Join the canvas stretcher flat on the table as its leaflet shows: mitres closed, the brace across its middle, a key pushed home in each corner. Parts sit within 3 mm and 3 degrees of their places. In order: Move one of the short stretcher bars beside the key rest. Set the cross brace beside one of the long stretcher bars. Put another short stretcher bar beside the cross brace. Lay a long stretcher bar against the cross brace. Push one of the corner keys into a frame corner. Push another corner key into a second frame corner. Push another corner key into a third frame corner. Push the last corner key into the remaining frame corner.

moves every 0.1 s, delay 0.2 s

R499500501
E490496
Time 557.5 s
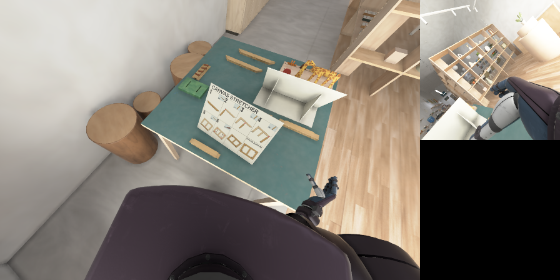C564 R610645276511501599599501489081t513490603i518589604m503590605r489590602l476588586e551615187 E515564

E465486
E431472
E401459
E386453
E390454
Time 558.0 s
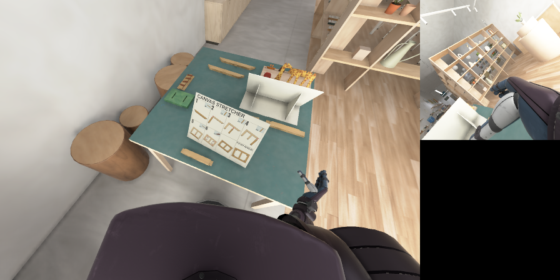C560 R601646294494501600600501506081t513490603i518589604m503590605r489590602l476588586e558616196 E505560

E412463
E445478
hold
hold
hold
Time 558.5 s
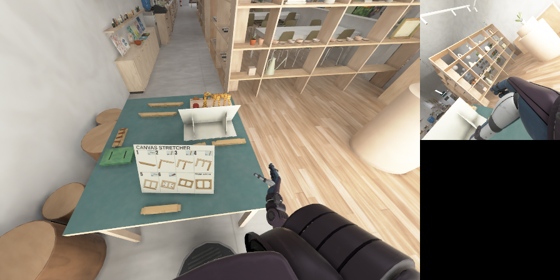C549 R560650332448501585585501552081t513490603i518589604m503590605r489590602l476588586e567620225 E477548

hold
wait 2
B501499500
B510496500
B524490500
B537484500
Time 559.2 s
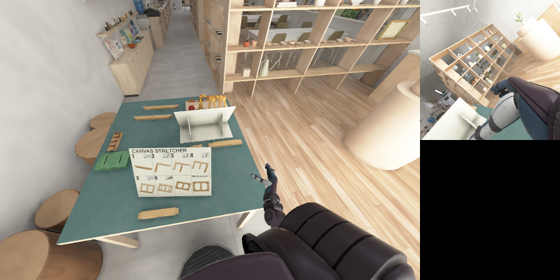C548 R558650333446500584584501554081t513490603i518589604m503590605r489590602l476588586e567620226 E476548

B544481499
B543481499
B534485500
B519492500
hold
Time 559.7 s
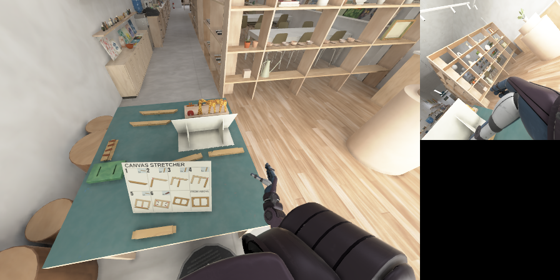C549 R558651332446501584584501554081t513490603i518589604m503590605r489590602l476588586e567620222 E476548

hold
hold
hold
hold
hold
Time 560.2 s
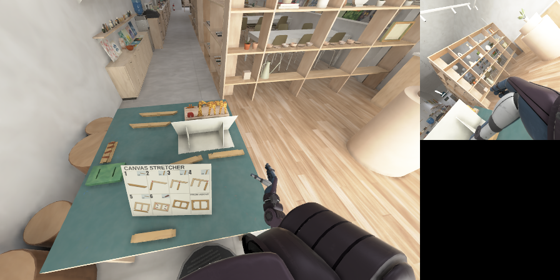C548 R558650333446500584584501554081t513490603i518589604m503590605r489590602l476588586e567620227 E476548

hold
hold
hold
hold
hold
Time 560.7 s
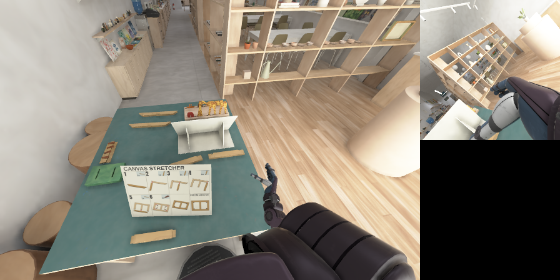C548 R558650333446501584584501554081t513490603i518589604m503590605r489590602l476588586e567620226 E476548

hold
R499499500e500503498
Re499507496
Re497512493
R498499500e496515492
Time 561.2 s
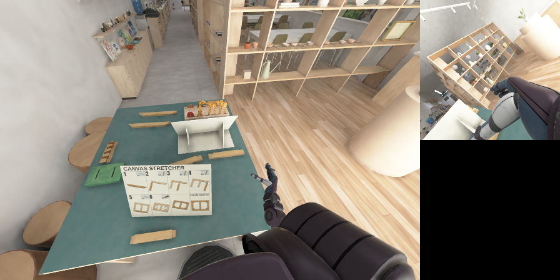C548 R558650333446501584584501554081t513490603i518589604m503590605r489590602l476588586e567620226 E476548

Re494518491
Re493521491
Re491522491
Re489524492
Re487523493
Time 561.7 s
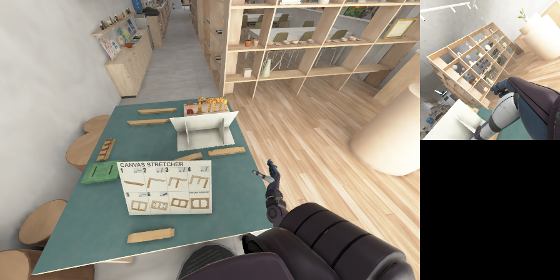C548 R558641333446501584584501554081t513490603i518589604m503590605r489590602l476588586e565619222 E476548

Re486522495
R499500501e487519497
Re489515498
hold
hold
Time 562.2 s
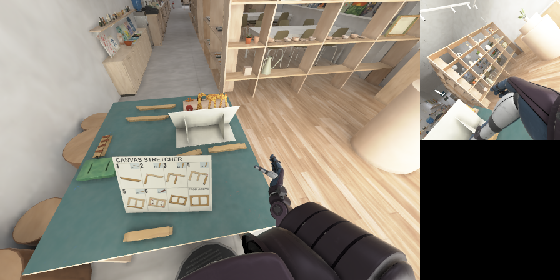C548 R558632333446501584584501554081t513490603i518589604m503590605r489590602l476588586e558621218 E476548

hold
hold
hold
Rr500499500
Ri501500500m501500500r500483501l501493503
Ri502500500r501456489l503469505
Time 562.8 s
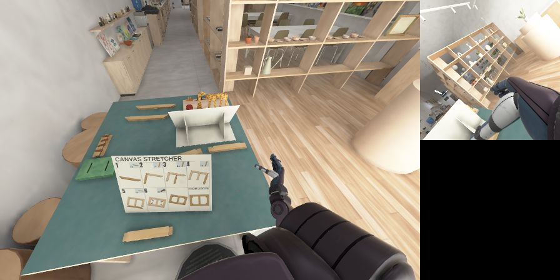C548 R558631333446501584584501554081t513490603i518589604m503590605r489590602l476588586e557622218 E476548

Rm502500500r502447464l506449489
Rr502463455l505453465
Rr501486465l504476460
Rl501496474
Rr500500496l500500493
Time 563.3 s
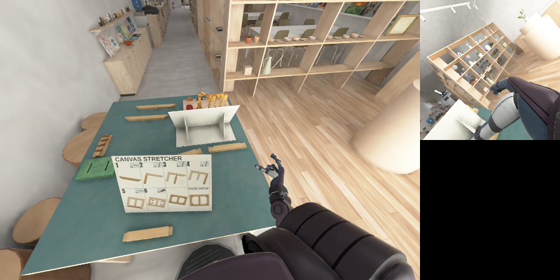C548 R558631333446501584584501554081t513490603i520589604m505590605r491534565l483533567e557622218 E476548

Rr500500498l500500498
R493501504499498498500
R480505512498492494500l500500499
R462510523497485487500l500500499
R444515532496477478500e519509537
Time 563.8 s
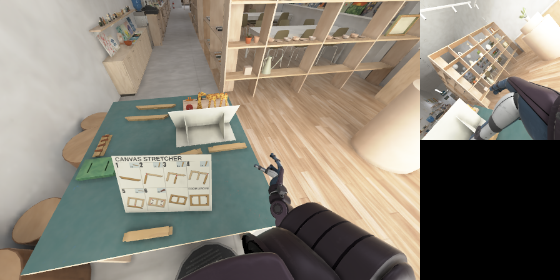C548 R556631334445502583583500555081t513489603i520589604m505590605r491534556l482533551e556622219 E476548

R431521535495470469500e522508549
R425527532496464459500e528502560
R431533526498460451500e532493568
R449539519500459444500e533485571
R474543515502460439500e532477570
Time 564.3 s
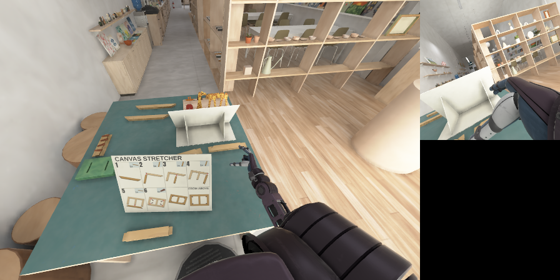C548 R526642347423540551543472586081t513489603i520589604m505590605r491533556l482532550e565624238 E476548

R503543513503463438500e531469565
R529537514503467440500e528464558
R548528516503471444500
R556517516502478452500
R551508513501484463500
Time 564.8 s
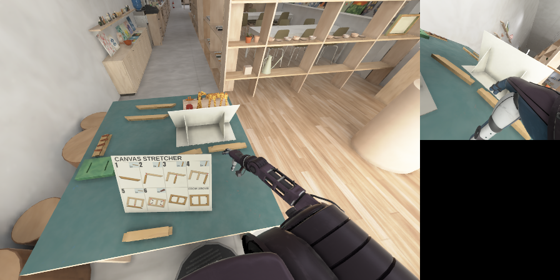C548 R525664353477596518452473583081t513489603i520589604m505590605r491533556l482532550e579613270 E476548

R536502508501490475500
R519500504500495487500
hold
R500499500500500499500
hold
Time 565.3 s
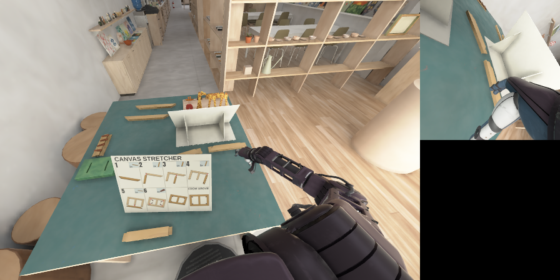C548 R545667359519596519429500570081t513489603i520589604m505590605r491533556l482532550e586601281 E476548

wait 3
R498499499
hold
hold
R499500499
hold
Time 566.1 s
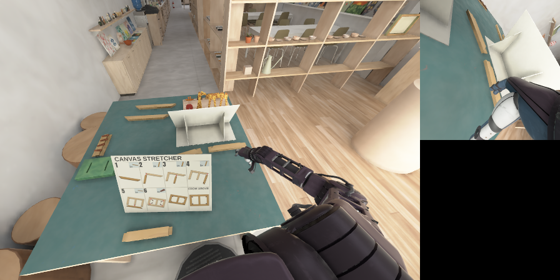C548 R544667359519596520429500570081t513489603i520589604m505590605r491533556l482532550e586601281 E476548

hold
hold
Re503493505
Re505488508
R499499500
Re502493504
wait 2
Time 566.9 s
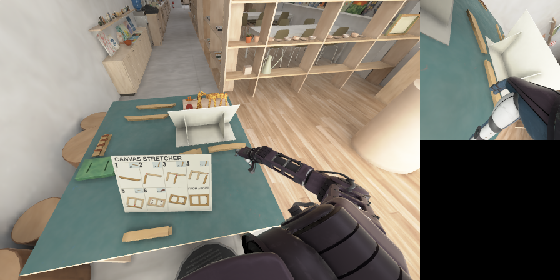C548 R544667359520596520429500570081t513489603i520589604m505590605r491533556l482532550e587599283 E476548

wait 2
R499499499
Re502501500
Re504503500
Re505504501
Re505504501
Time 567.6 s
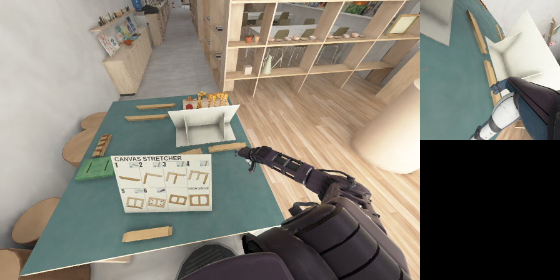C548 R544666358519596520429500570081t513489603i520589604m505590605r491533556l482532550e587597284 E476548

R499498500e506505501
Re507506501
Re507507501
Re507507502
Re508507502
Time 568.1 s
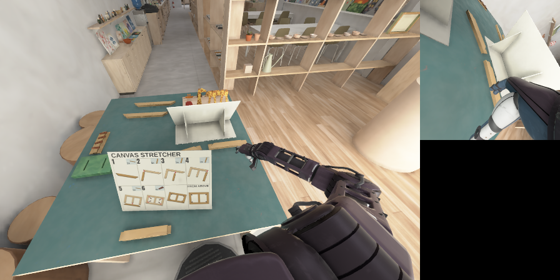C548 R544659359519596520429500570081t513489603i520589604m505590605r491533556l482532550e590593284 E476548

Re508507502
Re507507502
Re507506502
Re507507502
Re507507502
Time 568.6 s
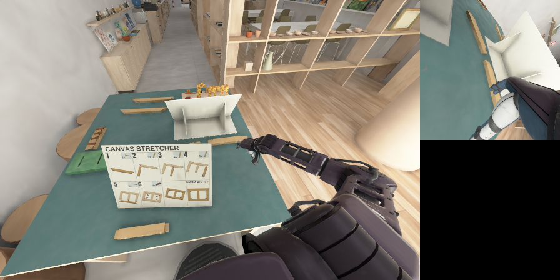C548 R544648359519596520429500570081t513489603i520589604m505590605r491533556l482532550e593586285 E476548

Re506507502
Re505506502
Re505505502
Re505505502
Re504505502
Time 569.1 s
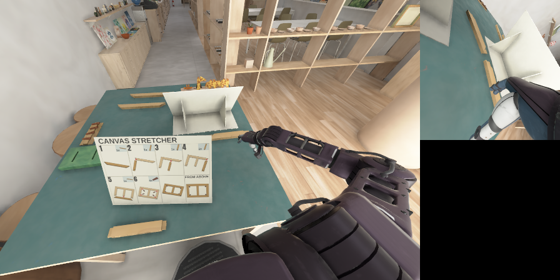C548 R544637359520596520429500570081t513489603i520589604m505590605r491533556l482532550e596578286 E476548

R499500500e503505501
Re502504501
R499501499e502503500
Re502502500
hold
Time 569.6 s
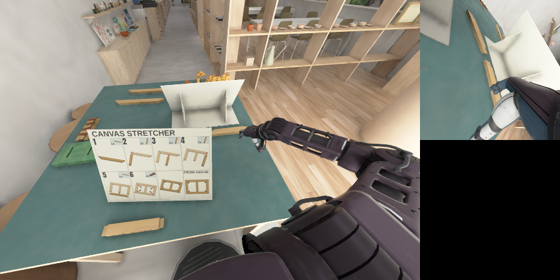C548 R544628359519596519429500570081t513489603i520589604m505590605r491533556l482532550e598572287 E476548

hold
hold
hold
R493504515500507500500t500503501i500496501m500496500
R485508530500514500500t500512501i500486501m500488500
R479511539500519500500m500488500
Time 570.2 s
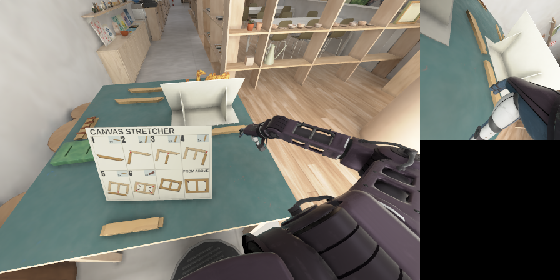C548 R544626359519596520429500570081t513489603i520589604m505590605r491533556l482532550e598571287 E476548

R477511541500520500500t500510500i500496500m500494500
R477511541501520500500t500509500i500498500m500496500r500500499l501500499
R477511542501520499500t500503500m500496500r500501500l501500500
R478510542501520499500t500512500i500492500m500493500r500500499l501500499
R479509540501519499500t500499500i500498500m500498500r500500501l500500501
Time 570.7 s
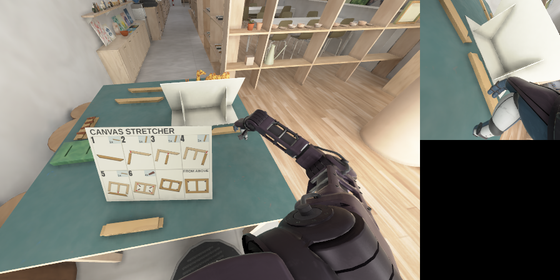C548 R536631376523596513452500588062t513503604i520578606m505578605r491533555l482532550e579593298 E476548

R481507536501518499500
R483505531501515500500
R489502519501509500500
R495500507501504499500i500501500l500500499
Rt500499500
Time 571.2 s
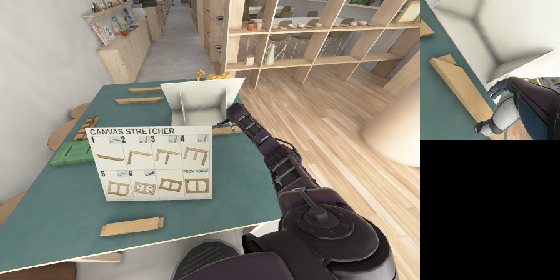C548 R527636394526596505481501598056t513505605i520574606m505574605r492534556l482532551e553597311 E476548

hold
hold
hold
R501509497
R502518496
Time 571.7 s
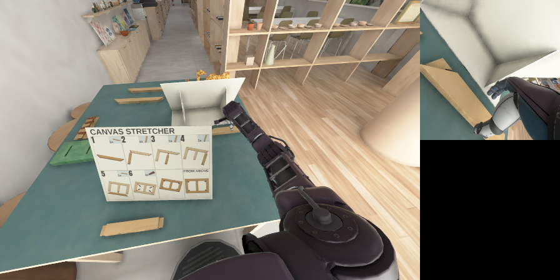C548 R526636396527596504484500599058t513504605i520575606m505574605r492534556l482532550e550596312 E476548

R502522496
R501517498
R500510498
hold
R499500499
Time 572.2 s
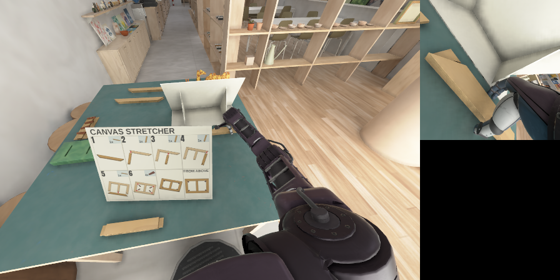C548 R526644396527596504484500599058t513504605i520575606m505574605r492534556l482532550e549599311 E476548

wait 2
Rt502512500i498493500m498495500
Rt501513501i500497501m497497502
Rt501512501i501497501
Rt500511500i502497501m498497501
Rt501512499i502496501m500495500
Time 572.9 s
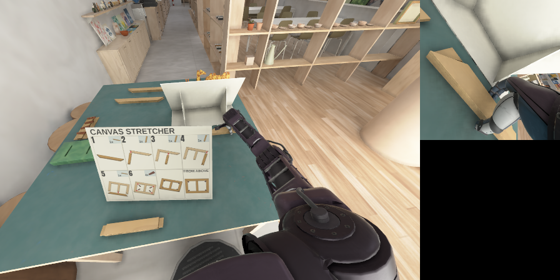C548 R526644396527596504484500599046t514512605i519571606m504571606r492534556l482532550e549599311 E476548

Rt501512499m500494500
Rt501512498i501496500m500494499
Rt500513498
Rt499513498
Rt498513498
hold
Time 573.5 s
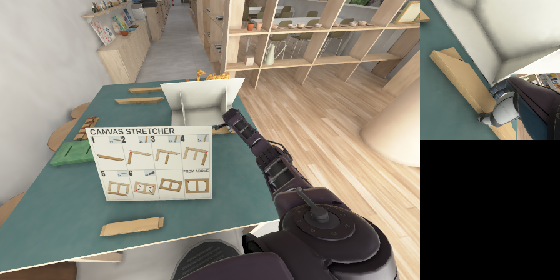C548 R526644396527596505484500599036t514522606i521570607m502570607r492534556l482532550e549599311 E476548

Rt499512497
hold
R500496499
R499488499
R500481499
R500478499
R500478499
R499478499
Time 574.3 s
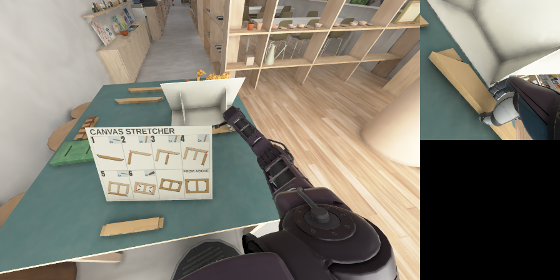C548 R526641395527596504484500599036t513522606i521571607m502571607r492534556l482532550e550598311 E476548

R499482499
hold
hold
R500499499
hold
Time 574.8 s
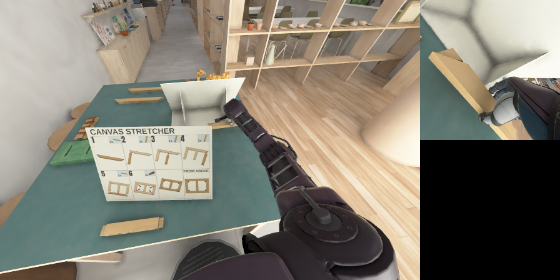C548 R526632395527596504484500599036t513522606i521571607m502571607r492534556l482532550e552596312 E476548

hold
hold
R500499498
hold
hold
R500498499
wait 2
R500486498
R500475498
R499477499
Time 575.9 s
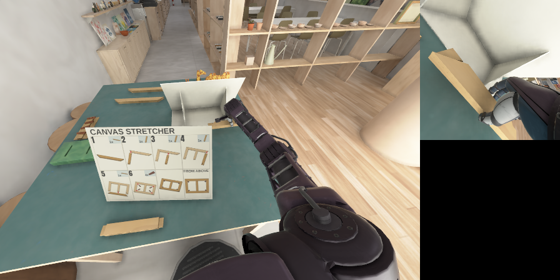C548 R527632395527596504484500599036t513522606i521571607m502571607r492534556l482532550e552596312 E476548

R499489499
hold
hold
hold
B498498502
B494493504
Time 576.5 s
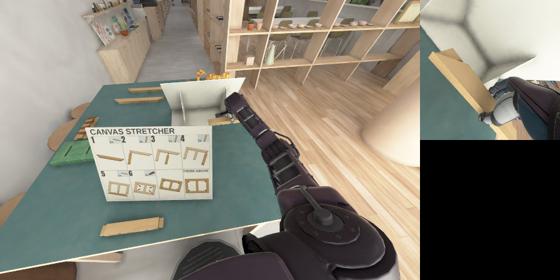C548 R527625395527596504484500599036t513522606i521571607m502571607r492534556l482532550e553594313 E476548

B490488507
B486484510
B482479514
B478475517
B474470519
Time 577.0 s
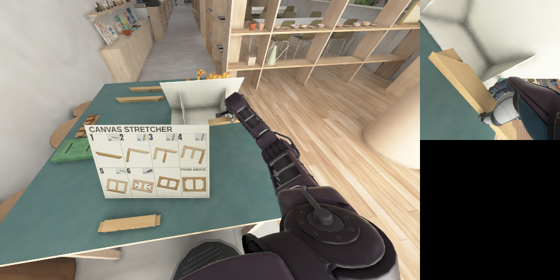C548 R527625395527596504484500599036t513522606i521571607m502571607r492534556l482532550e553594313 E476548

B471466521
B467462524
B465459527
B463456529
B460452531
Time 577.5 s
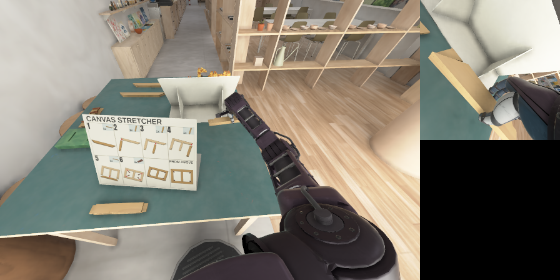C548 R527625395527596504484500599036t513522606i521571607m502571607r492534556l482532550e553594313 E476548

B458450531
B457448533
B455446535
B454445535
B453444535
